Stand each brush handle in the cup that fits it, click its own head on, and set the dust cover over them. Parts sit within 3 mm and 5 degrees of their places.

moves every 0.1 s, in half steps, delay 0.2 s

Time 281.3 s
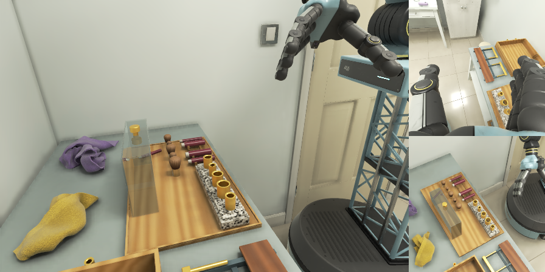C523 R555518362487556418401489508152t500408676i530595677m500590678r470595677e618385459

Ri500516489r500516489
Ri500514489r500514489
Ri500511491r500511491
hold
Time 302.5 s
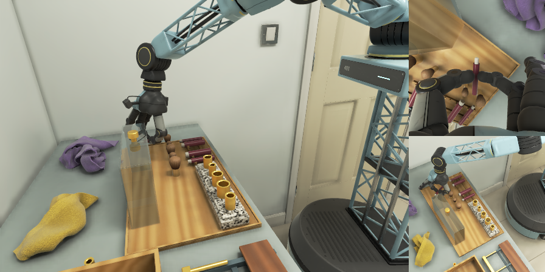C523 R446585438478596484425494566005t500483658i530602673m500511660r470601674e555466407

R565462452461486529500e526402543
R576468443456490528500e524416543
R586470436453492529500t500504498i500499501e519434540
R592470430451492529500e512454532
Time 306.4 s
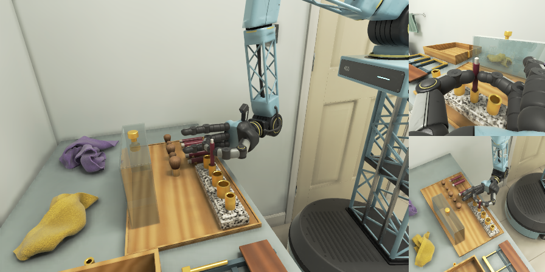C523 R498580398429501429429499571004t500483658i530600674m500511660r470600674e540464447

R500510500e492512526
R500512500e493512517
R502510501e496510502
R502510501
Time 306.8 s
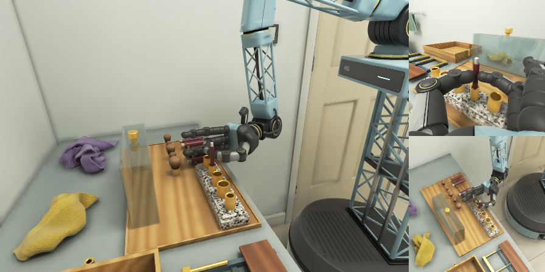C523 R498582398429501430430498571004t500483658i530600674m500511660r470600674e538467452

R500508500
hold
hold
R503498502t500503499i500501499
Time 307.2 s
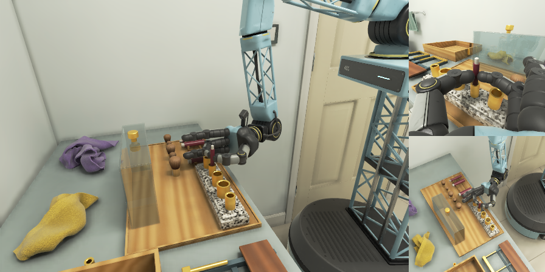C523 R498584398429501429429498571004t500483658i530600674m500511660r470600674e538468451

Rt500501499m500498499
R502500504t500499500i500500501m500501500
Ri500500501
Rt500499500i500499501m500501500
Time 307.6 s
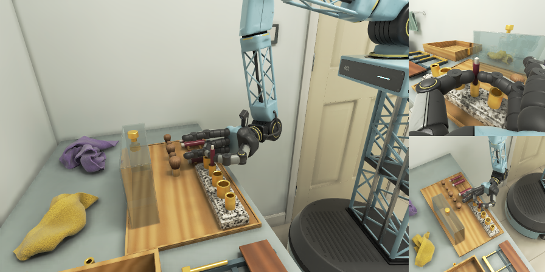C523 R498584399429501429429498571005t500483658i530602673m500511660r470600674e538468452

Rt500497500i500505496m500505500r500509495
Rt500494500i500518487m500508500r500515491
Rt500493500m500509500r500516490
Rt500495500i500516489r500515489
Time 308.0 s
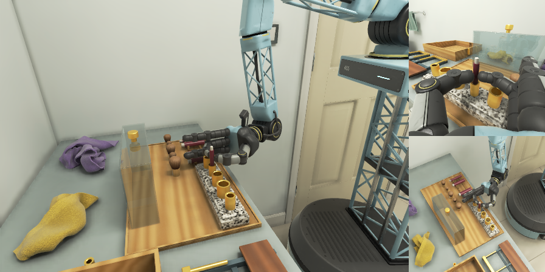C523 R499584399429501429429498571009t500482658i530600675m500514660r470604671e538468452

Rt500498500r500510492
Ri500507495r500507494
Ri500509492
hold
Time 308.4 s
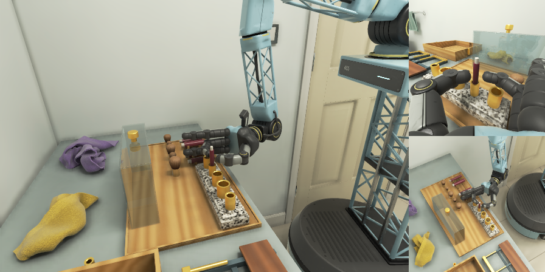C523 R499584399429501429429499571022t500476658i530616664m500521660r470621660e538468452

R502498501i500508493
R510496510i500505496r500501499
R521494522i500505496e498496528
R517492531507504493500e503472551
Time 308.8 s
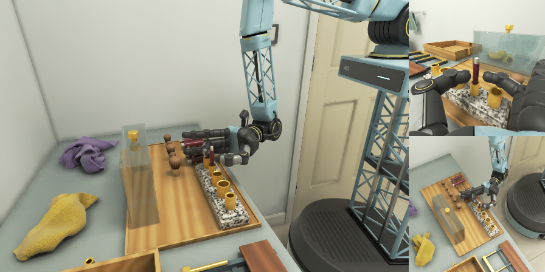C523 R499584399429501429429499571022t500476658i530622660m500521660r470624658e538468452

R507492536516506484500e515442545
R497494532518506481500
R494498523517506483500i500502498
R495500514514504487500
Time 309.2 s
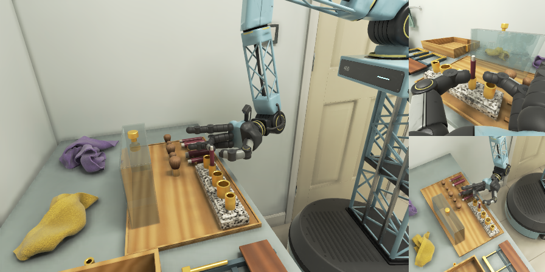C523 R501583406427511432432498573022t500476658i530623658m500522660r470624657e540459460

R498498506506502495500
hold
hold
hold
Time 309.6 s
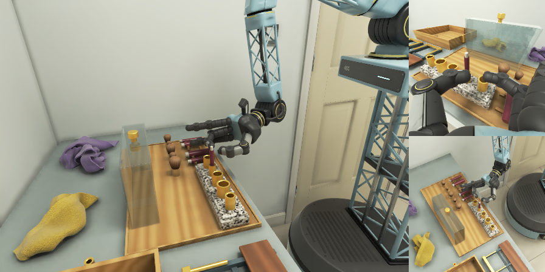C523 R501583408427521435433498575022t500476658i530623659m500522660r470624657e543454459

Rt500495506m500506505
Rt500477517m500524516
Rt500455521m500549520
Rt500443513m500557512
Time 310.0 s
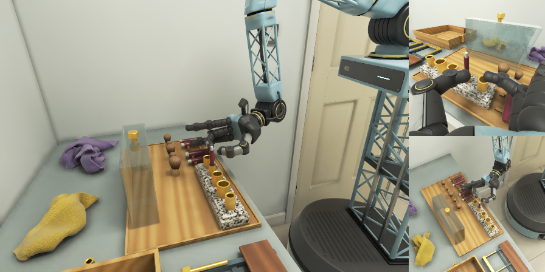C523 R501583408427521435433498575035t500470665i530623659m500529667r470624657e543454459

Rt500452503m500540503
Rt500470497m500524497
Rt500485496
hold
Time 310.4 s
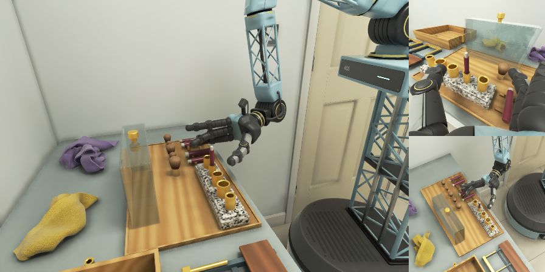C523 R501583408427521435433498575149t500413678i530623659m500585680r470624657e543454459

Rt500499499i500502498m500500499
R493490503501494498500t500503500m500496500
R483478507504486498500t500507500m500492500
R471462514507478493500t500509500m500490500
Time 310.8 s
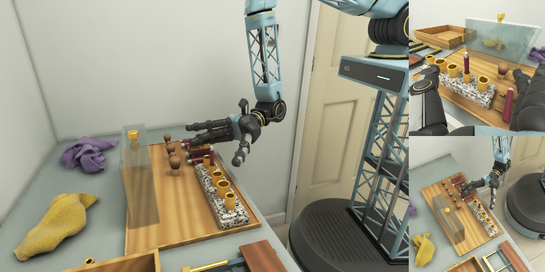C523 R500582408428521434432498574152t500409676i530622659m500588678r470624657e543453459

R463454518511474491500t500510499m500490499
R456450532519474484500t500509499m500490499
R450450548526476477500t500508500m500490500
R452458559534486472500t500507500m500490500
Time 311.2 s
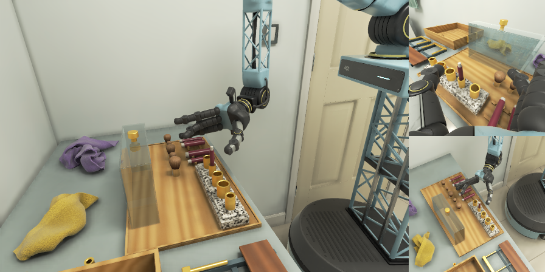C523 R493574412442531425421498561131t500421676i530622659m500575678r470624657e550438463

R458472564539496471500t500506500m500489500
R467486562541506470500t500507499m500488500
R470492564542512471500t500508499m500488500
R475496558539512471500t500508499m500489500
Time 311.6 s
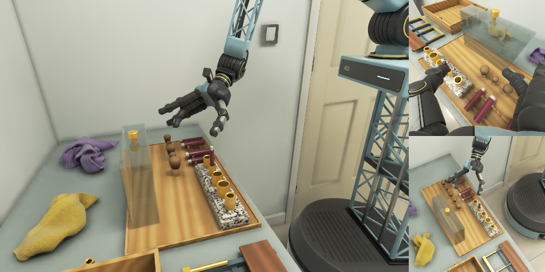C523 R484568425455560434418501557110t500429676i530622659m500562678r470624657e563422462

R476498552537512475500t500508500m500489500
R480502547534512475500t500509500m500489500
R483502542530512477500t500509500m500488500
R485506536529514476500t500510500m500488500
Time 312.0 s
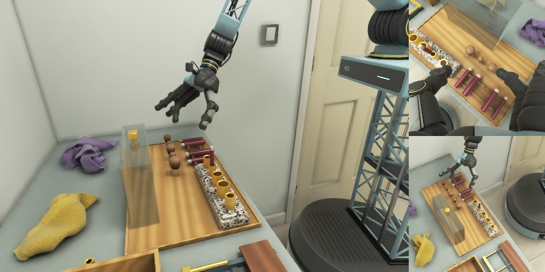C523 R479568437463582456423500564088t500437676i530622659m500548678r470624657e569416456

R487510532527514475500t500510500m500488500
R491512530528514473500t500509500m500488500
R494514530527516472500t500510500m500488500
R496518527529520469500t500511500m500490500e484566387
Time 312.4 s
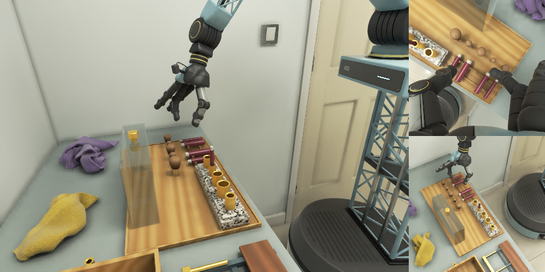C523 R476569446475594476430500571063t500448676i530622659m500534678r470624657e569419441

R499524526528524466500t500512500m500495500e478582388
R504526519528526463500t500512500m500497500e474592404
R507528517528528463500t500512500
R510530514525528464500t500512500
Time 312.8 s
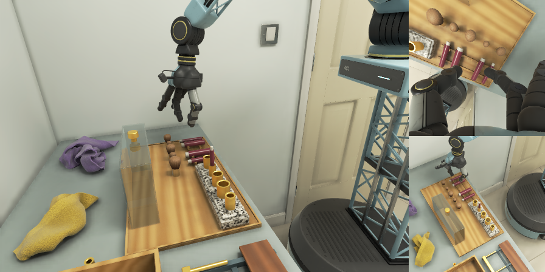C523 R476573452495600497443500582042t500460676i530622659m500525678r470624657e565434421

R510534510522528464500t500503499i500502498m500494498r500500501
R510534510520528465500t500501500i500503497m500499500
R509534511520528468500t500502500
R509536508518524471500t500504500i500503497
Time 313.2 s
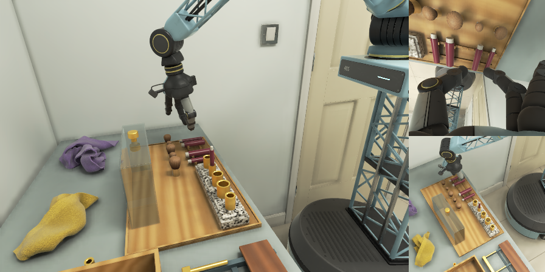C523 R478579455520597512461497592030t500468676i530621660m500522677r470625657e557454413

R507540507514520476500t500505500r500501499
R504542505507512486500t500504499m500494498r500501499
R503538502502506494500t500499500m500501500r500502498
R503520499499502497500t500501500i500505496
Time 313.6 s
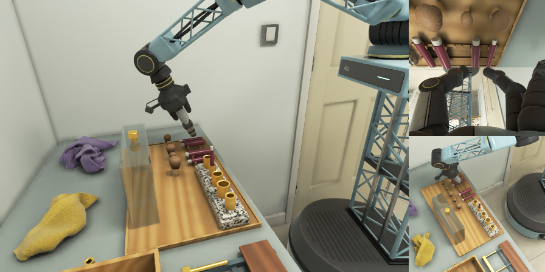C523 R479587457538591517474493596027t500472675i530621661m500523678r470623659e550470414

hold
Rr500503497
Ri500501499
R500502500500498500500
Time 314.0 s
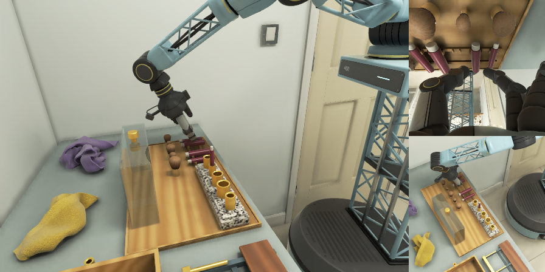C523 R479589457540590517475493597027t500473675i530625657m500524678r470623659e549473414

R496506499500494500500
R494510498499494502500
R497516498499496502500
R500522500e498520492
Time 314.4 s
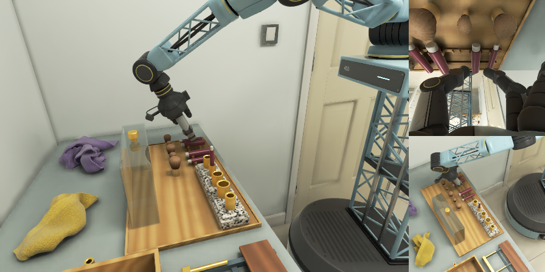C523 R479590457539590518472493596027t500473675i530625657m500524678r470622659e549473414

R500526500e497522493
R500524500e497518498
R501518503e497512501
R502514501e498510499
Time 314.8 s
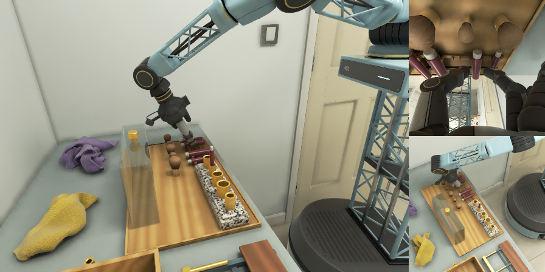C523 R478595456539591518471493596027t500473675i530625657m500524678r470622659e548477413

Re500502500
hold
hold
hold
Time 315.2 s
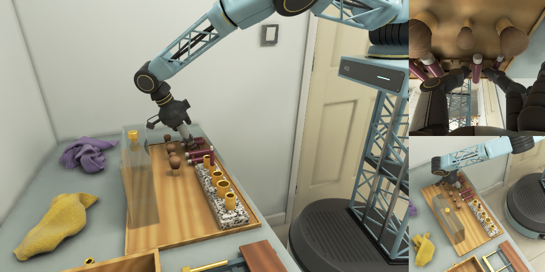C523 R479597456538591518471493596027t500473675i530625657m500524678r470622659e548478413

R502504501t500501500m500498500r500502498
R502506501503500499500t500504500m500496500
Rm500496500
R500502500t500504500m500496500
